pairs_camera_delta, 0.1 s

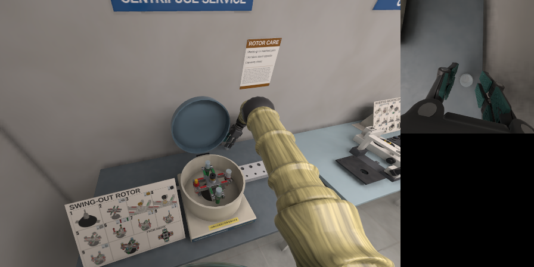R 203 70 1197, -39 74 55, -5 -61 79, 49. Base. Camera 855, 0 -79 -62

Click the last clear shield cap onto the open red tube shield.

position x=-5 y=+11 z=+8 rotation rx=+0.1 ry=+0.0 rz=+0.1 | base forward=+0 left=+0 turn_left=+0.0
